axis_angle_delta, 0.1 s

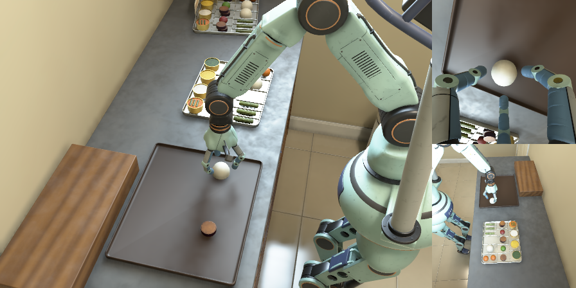R 417 138 56, -1 0 -100, 99 16 -1, 65, tips 0 -40 147, 35 20 147, -36 20 146. Base. Camera 55 933 1067, 29 -62 -73, -91 -42 -1

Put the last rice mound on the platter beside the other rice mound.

position: 0.1 -0.1 -2.0; rotation: 0.41 -0.91 0.01 0.5; gripper: 5.6; thumb: 0.0 0.6 0.0; index: -0.4 -0.3 0.0; middle: 0.4 -0.2 0.0
base: 0.0 0.0 0.0
